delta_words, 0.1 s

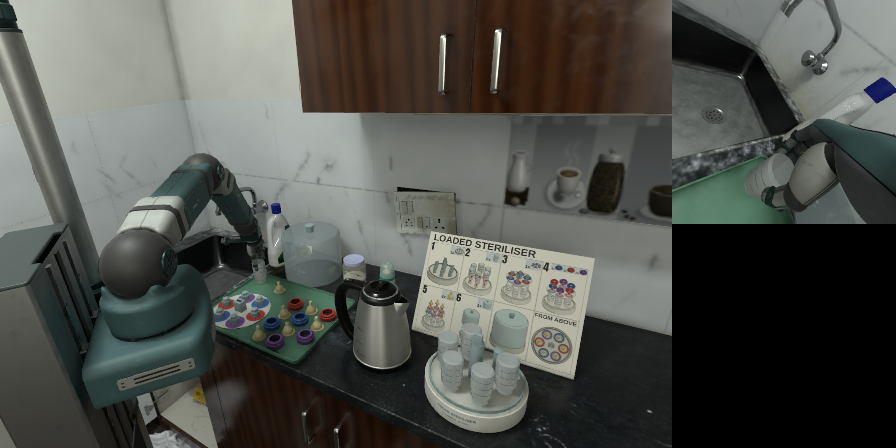R -339 669 1282, 0 100 0, 4 0 100, 43, tips 15 17 124, 24 75 125, 7 75 126. Base. Camera 752, -3 38 92, 100 7 0

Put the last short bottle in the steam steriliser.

R right 0 tipaway 0 close 17t501510498i500496500m499496498 B500500500
